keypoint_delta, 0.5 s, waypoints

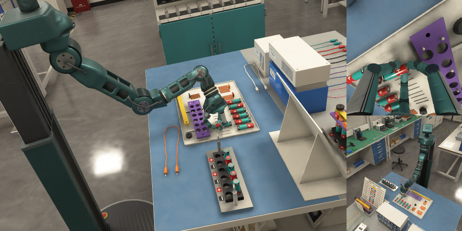R 42 861 1116, 0 100 0, -58 0 82, 18, tips 0 -18 152, 13 8 151, -17 10 152. Base. Camera 880, -10 57 82, 98 18 0

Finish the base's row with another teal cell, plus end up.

R501480499491500513508500489t500510495i492496496m513492493
